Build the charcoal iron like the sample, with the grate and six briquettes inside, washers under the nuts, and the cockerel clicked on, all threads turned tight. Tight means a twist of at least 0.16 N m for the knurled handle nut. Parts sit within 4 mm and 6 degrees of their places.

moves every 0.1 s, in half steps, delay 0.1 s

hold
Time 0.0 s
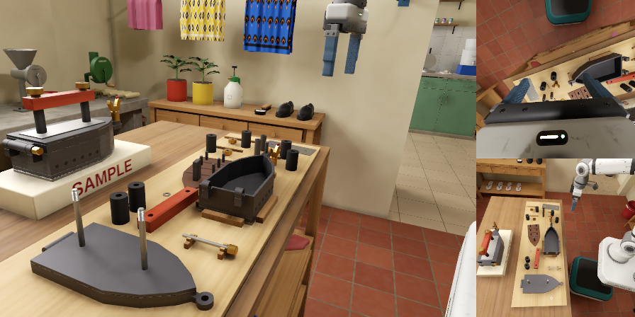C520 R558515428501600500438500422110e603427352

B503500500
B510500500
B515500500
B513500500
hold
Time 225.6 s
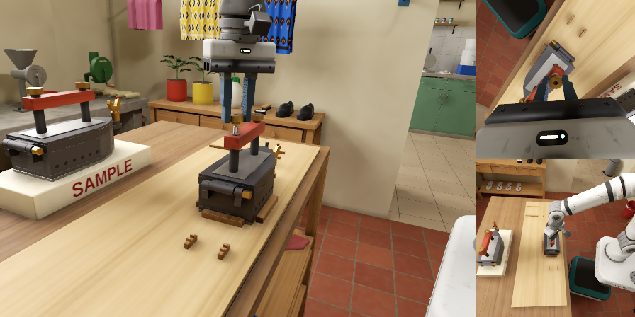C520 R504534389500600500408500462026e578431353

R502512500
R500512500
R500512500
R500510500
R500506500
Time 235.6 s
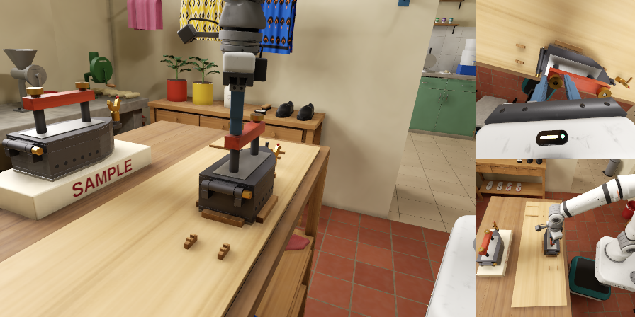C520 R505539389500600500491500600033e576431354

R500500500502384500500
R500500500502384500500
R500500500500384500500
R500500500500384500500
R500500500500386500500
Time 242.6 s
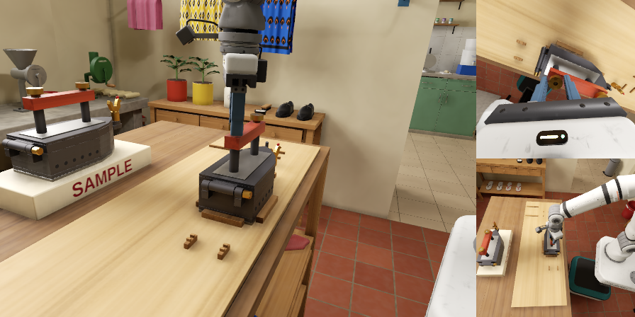C520 R504539389500600500481500598033e576432354

R502498500500384500500
R500500500500384500500
R500500500500386500500
R500500500500386500500
R500500500500384500500
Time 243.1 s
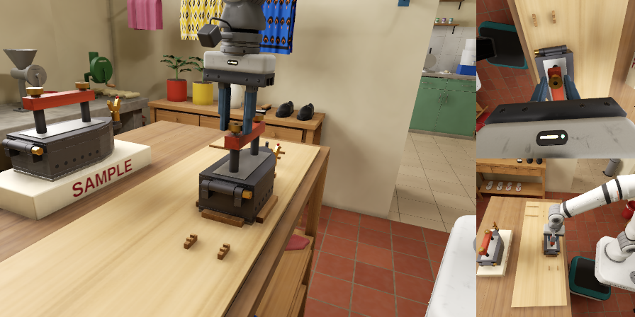C520 R505539389500600500406500533033e576431354

R500500500502384500500
R500500500502384500500
R500498498500386498500
R500500500500386498500
R500500500500384500500
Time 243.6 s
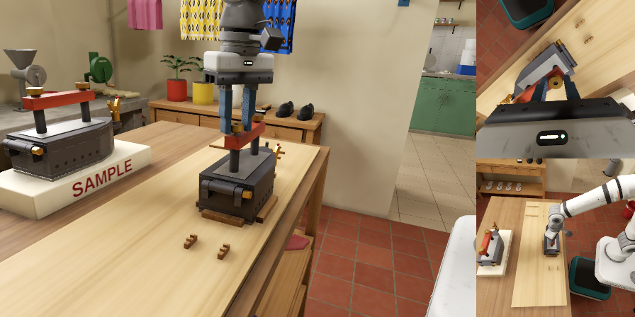C520 R505539389500600500424500435033e576431354

R502500500500384500500
R500498500502386500500
R500500500502386500500
R500500500500384500500
R500500500500384498500
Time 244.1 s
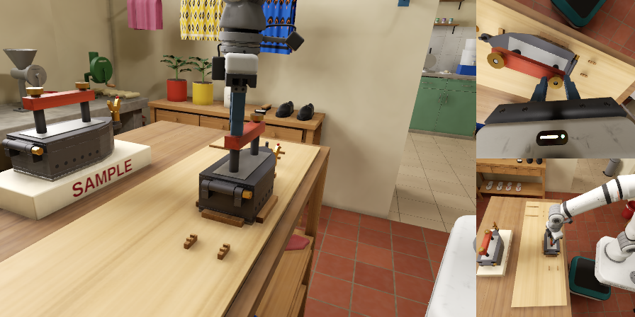C520 R505539389500600500518500402033e576431354

R500500500502384498500
R500500500502386500500
R500498500500386500500
R500500500500384500500
R500500500500384500500
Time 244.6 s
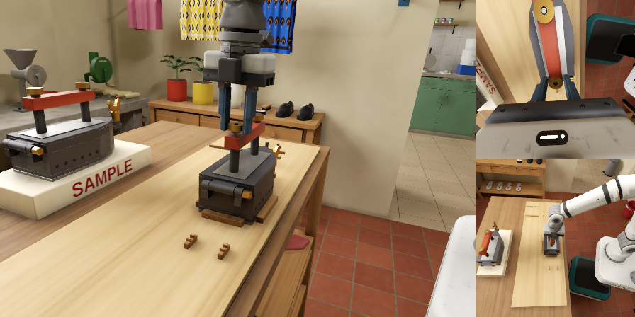C520 R505539389500600500594500467033e576431354

R500500500500386500500
R500498500500386500500
R500500500502384500500
R500500500502392500500
R500500500500432500500
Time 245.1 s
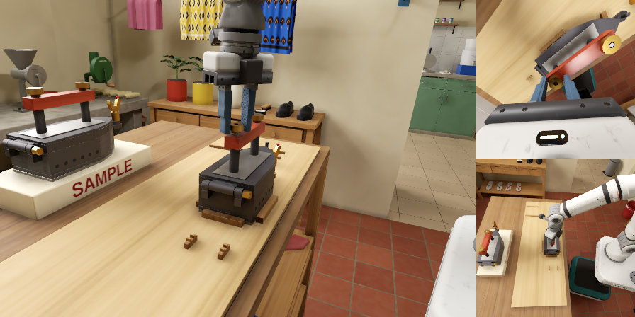C520 R504539389500600500576500565033e576431354

R500500500500474500500
hold
R502498498500500500489
hold
R500500500
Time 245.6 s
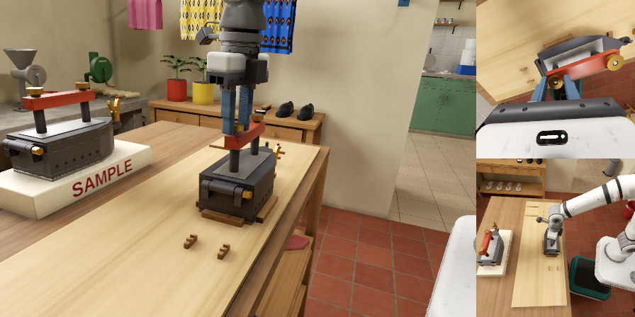C520 R505539389500600500561500579033e576431354

hold
hold
hold
R500500500500500500493
R500500500500500500504
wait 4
R500500500500546500500
R500500500500594500500
R500500500500614500500
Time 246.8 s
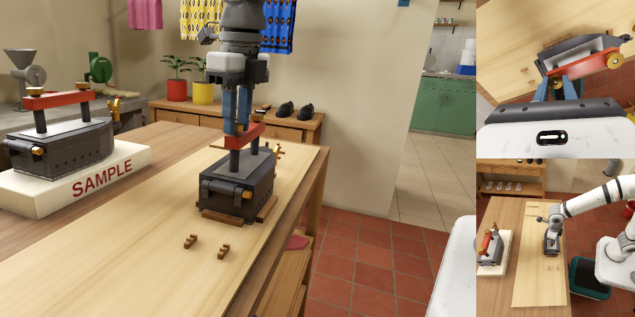C520 R505539389500600500570500571026e576431354

R500500500500614500500
R500500500500616502500
R500500500500616502500
R500500500498616502500
R500500500498616502500
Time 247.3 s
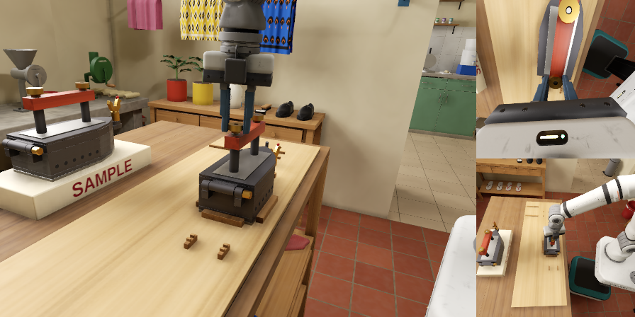C520 R505539389500600501597500475026e576431353

R500500500500616500500
R500500500500614500500
R500500500500614500500
R500500500500616502500
R500500500500616502500
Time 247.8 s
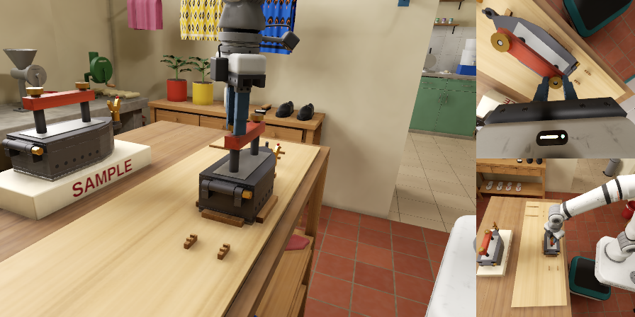C520 R505539389500600500527500404026e576431354

R500500500500616502500
R500500500498616500500
R500500500498616500500
R500500500498614502500
R500500500500614502500
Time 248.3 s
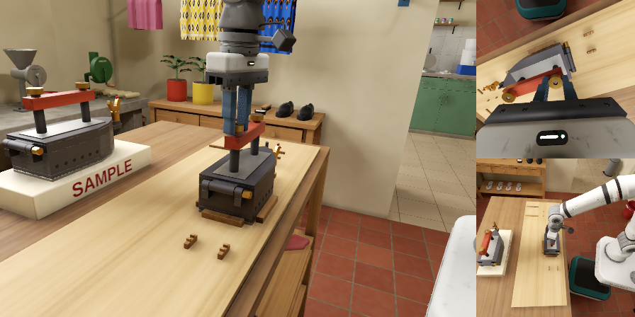C520 R505539389501600500430501429026e576432354

R500500500500616502500
R500500500500616500500
R500500500500616502500
R500500500500616502500
R500500500498616502500
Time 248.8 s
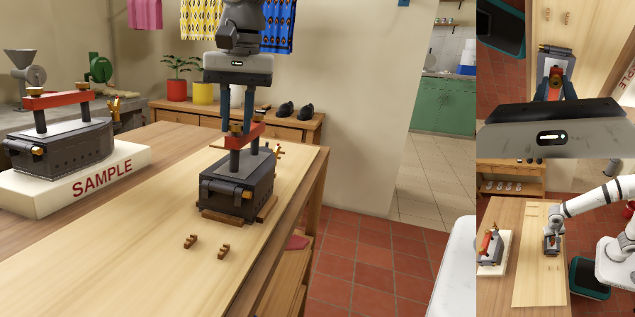C520 R505539389500600501403500525026e576431354

R500500500498616502500
R500500500500616500500
R500500500500614500500
R500500500500614500500
R500500500500608500500
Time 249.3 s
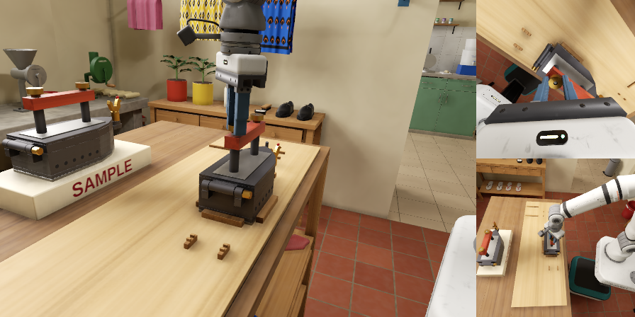C520 R505539389500600500473500596026e576431354

R500500500500570500500
R500500500500526500510
R500500500500504500507
R500500500500490500500
R500500500500452500500
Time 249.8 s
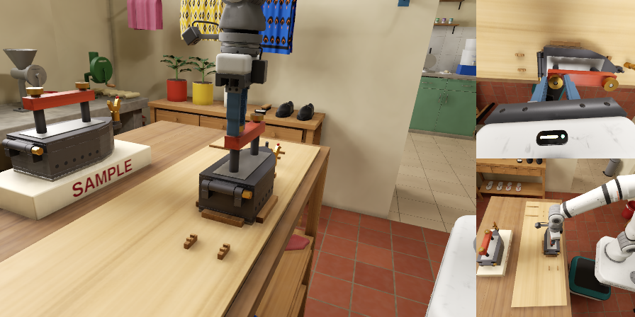C520 R505539389500600500524500597035e576431354

R500500500500410500500
R500500500500390500500
R500500500500386500500
R500500500500384500500
R500500500500384500500
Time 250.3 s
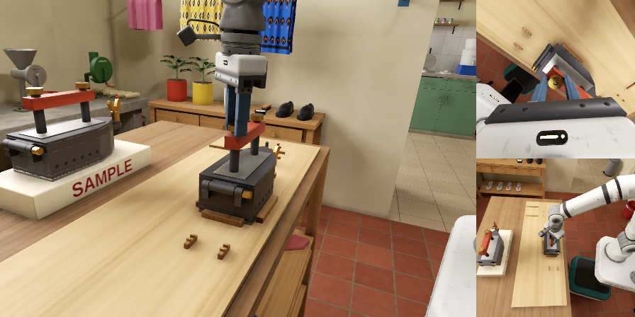C520 R505539389500600500452500588033e576432354

R500500500500386500500
R500498500502386500500
R500498500502384500500
R500500500500384500500
R500500500500384498500
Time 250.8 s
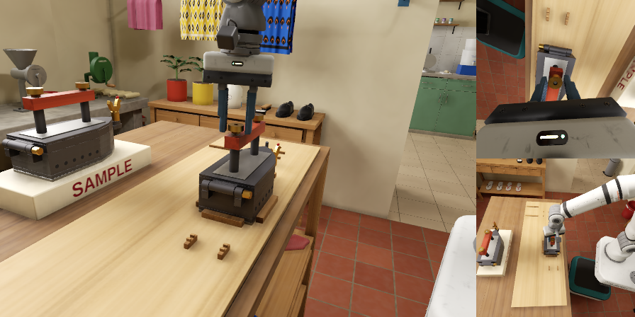C520 R504539389500600501400500502033e576431354

R500500500500386498500
R500500498500386500500
R502500500500384500500
R502500500502384500500
R500500500502386500500
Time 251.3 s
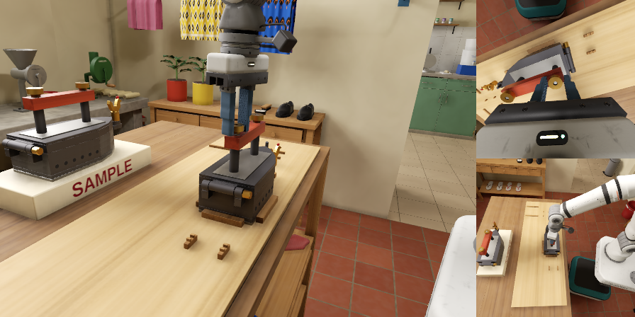C520 R505539389500600500448500415033e576432354

R500500500500386500500
R500500500500384498500
R500498500502384498500
R500498500502384500500
R500500500500386500500
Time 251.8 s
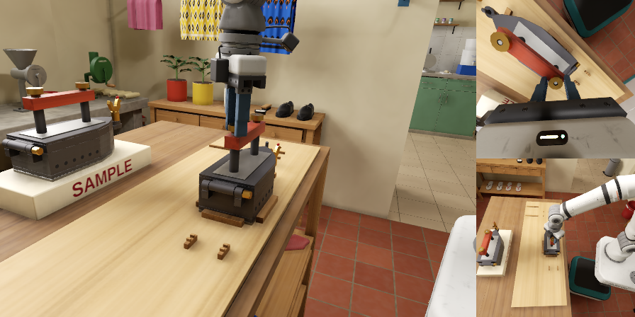C520 R505539389500600500548500412033e576432354

R500500500500386500500
R500500500500384500500
R500498500500384500500
R500500500502386500500
R500500500502386500500
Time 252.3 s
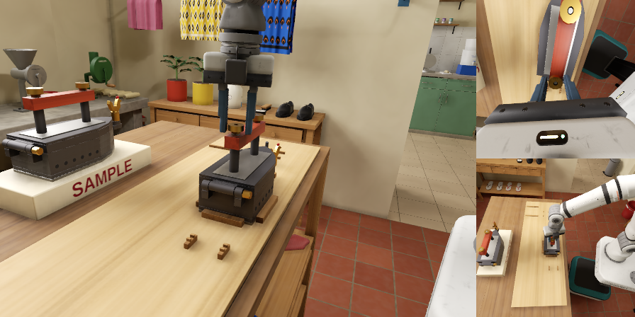C520 R505539389500600500600500497033e576432354

R500500500500384500500
R500500500500392500500
R500500500500432500500
R500498500500474500500
hold
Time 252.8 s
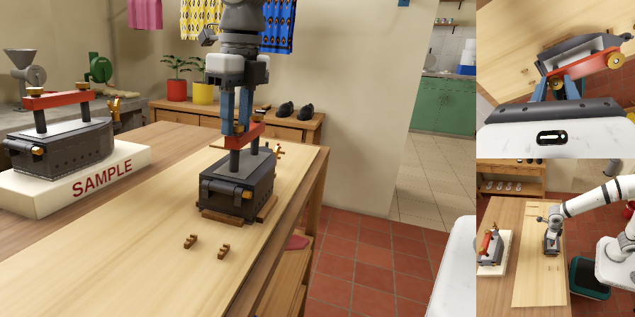C520 R504539389500600500563500577033e576432354

R500500500500500500489
hold
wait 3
R500500500500500500493
R500500500500500500504
hold
